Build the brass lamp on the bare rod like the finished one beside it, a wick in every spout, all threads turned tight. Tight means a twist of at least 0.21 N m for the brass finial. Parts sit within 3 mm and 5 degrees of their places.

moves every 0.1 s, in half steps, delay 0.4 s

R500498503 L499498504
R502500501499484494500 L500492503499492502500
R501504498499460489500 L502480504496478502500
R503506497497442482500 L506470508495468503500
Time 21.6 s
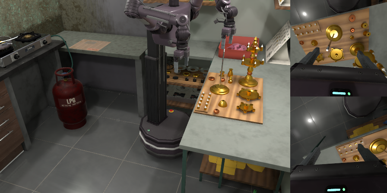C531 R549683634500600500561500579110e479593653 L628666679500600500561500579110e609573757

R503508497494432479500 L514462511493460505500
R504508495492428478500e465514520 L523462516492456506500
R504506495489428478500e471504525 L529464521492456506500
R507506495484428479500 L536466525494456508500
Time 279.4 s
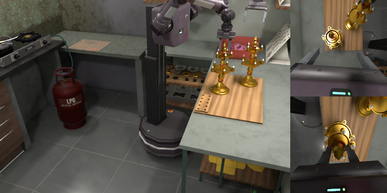C531 R624670672500600500599500485044e548578664 L681638714484593468410500544110e638584793

hold
hold
R498498499500546500500
R498498499500592500500
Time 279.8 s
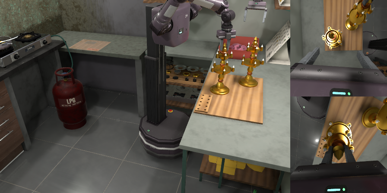C531 R623670672500600500599500511031e547577666 L681638714484593468410500544110e638584793

R498498499500608500500
R497498500500608500500
R497498500498610499500
R497498500498610499500
R497498500500608497500
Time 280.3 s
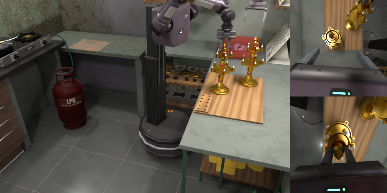C531 R623670672500600500598500478031e548579663 L681638714484593468410500544110e638584793

R497498500500608497500
R497498500500608500500e507508498
R497498500500608500500
R497498500498608499500e503500503
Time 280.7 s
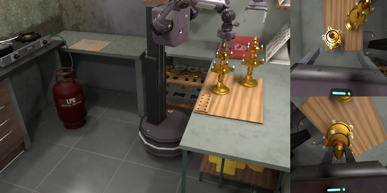C531 R623670672499600500550500413031e550584658 L681638714484593468410500544110e638584793

R497498500498608499500e503496505
R497498500500606500500e503498505
R497498500500608500500e507502501
R499498502500608500500e506502502
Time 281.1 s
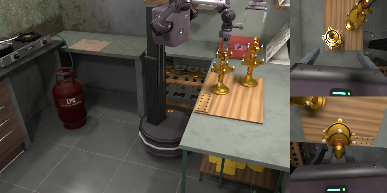C531 R623670672500600500471500404031e550587655 L681638714484593468410500544110e638584793

R499498502500608500500e505498504
R499498502498608499500e506502502
R499498502498608499500e504502501
R499498502500608500500e504504501
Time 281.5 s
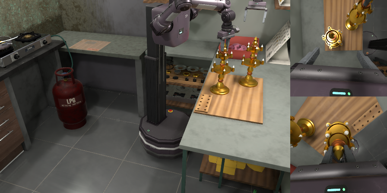C531 R623670672500600500410500456031e550586655 L681638714484593468410500544110e638584793

R499498502501608498500e503500503
R499498502501610498500e503504500
R497498500500610500500e504502501
R497498500500610500500e507504498
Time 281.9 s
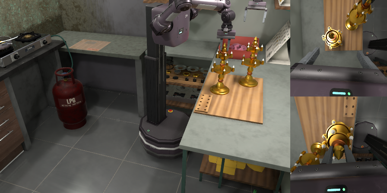C531 R623670672500600500406500535031e550586655 L681638714484593468410500544110e638584793

R497498500500612500500e504502501
R497498500500610500500
R496498502500602500500e509514492
R496498502500566500500
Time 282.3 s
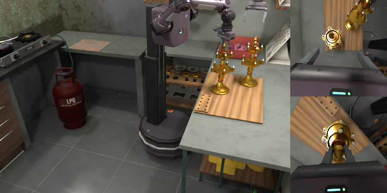C531 R623670672500600500461500592031e550586656 L681638714484593468410500544110e638584793

R496498502498524499500
hold
hold
R496498502500500500513
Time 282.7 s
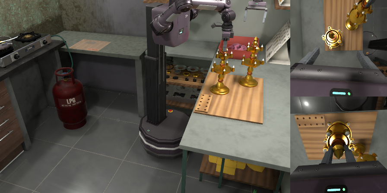C531 R624670672500600500539500592032e551588654 L681638714484593468410500544110e638584793

hold
hold
hold
R497500500
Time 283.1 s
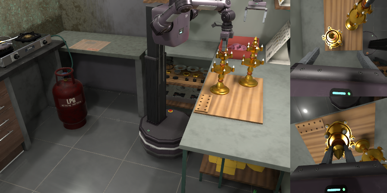C531 R624670672500600500548500588031e550588654 L681638714484593468410500544110e638584793

hold
hold
hold
hold
hold
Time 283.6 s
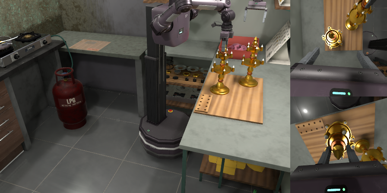C531 R623670672500600500548500588044e550588654 L681638714484593468410500544110e638584793

hold
hold
R496498502
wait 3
R496498499500500500460
R496498499500500500460
R497498500500500500460
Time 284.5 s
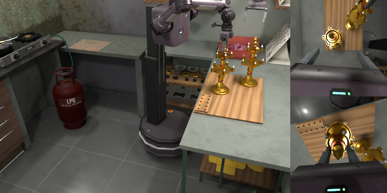C531 R623670672500600500548500588044e550588654 L681638714484593468410500544110e638584793

hold
R497500500
R499500502500500500468
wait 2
R497500500500504500500
R497500500500510500500
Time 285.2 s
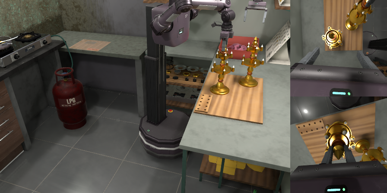C531 R623670672500600500548500588031e551588654 L681638714484593468410500544110e638584793

R497500500500510500500
hold
hold
R497500500501502498513
hold
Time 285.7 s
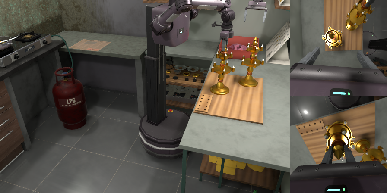C531 R623670672500600500551500586031e551588654 L681638714484593468410500544110e638584793

hold
hold
hold
hold
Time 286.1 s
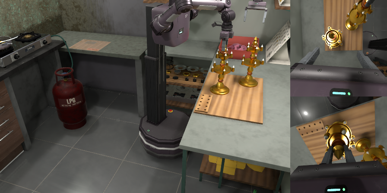C531 R623670672500600500552500585031e551588653 L681638714484593468410500544110e638584793

R496498502
hold
hold
hold
R497498500500454500460
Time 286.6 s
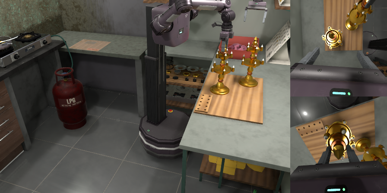C531 R623670672500600500553500585044e550589653 L681638714484593468410500544110e638584793

R497498500500416500460e502484520
R497500500500440500460
R497498500500478500500
R497498500498496499467
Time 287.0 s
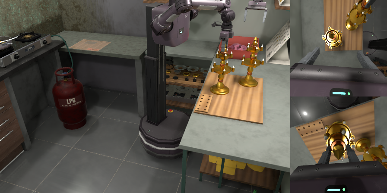C531 R623670672500600500549500587044e550589653 L681638714484593468410500544110e638584793

hold
hold
hold
hold
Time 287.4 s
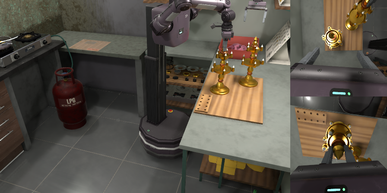C531 R623670672500600500514500599031e550586656 L681638714484593468410500544110e638584793

hold
hold
R497498500500546500500
R497498500500584500500
R496498502500564500500
R497500500500524500500
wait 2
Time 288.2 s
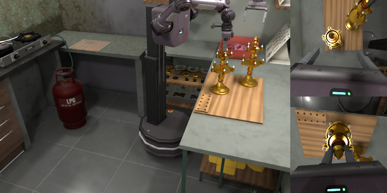C531 R623670672500600500527500596032e550587655 L681638714484593468410500544110e638584793

R496500502500500500513
hold
hold
hold
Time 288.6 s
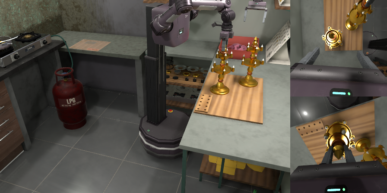C531 R623670672500600500553500585031e551589653 L681638714484593468410500544110e638584793

hold
hold
R498498499
hold
hold
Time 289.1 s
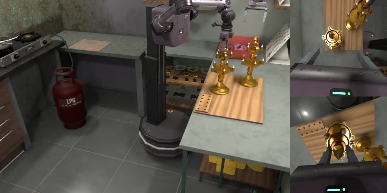C531 R623670672500600500553500585044e551589653 L681638714484593468410500544110e638584793

hold
R496500502500500500460
R496500502500500500460
R497498500500500500460
hold
